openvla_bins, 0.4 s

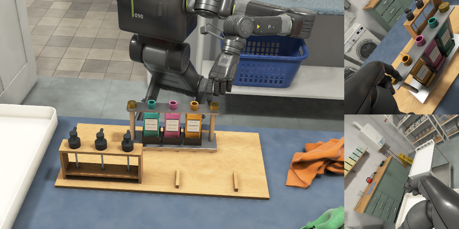R -420 -437 1259, 15 72 -68, -98 19 -2, 96, tips 15 -12 123, 21 106 124, 4 106 125, -13 107 122, -28 104 102. L 138 -62 1393, -3 81 59, 44 -52 73, 46, tips 15 -6 124, 17 -89 125, 6 -44 74, -10 -40 66, -22 -39 60. Base. Camera 933, 3 -81 -59

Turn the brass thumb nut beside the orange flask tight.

129 127 128 128 128 128 255 128 128 128 128 128 128 128 128 128 128 128 128 128 128 128 143 133 121 128 128 128 117 128 128 128 127 127 128 128 128 128 128 128 128 128 128 128 128 128 128
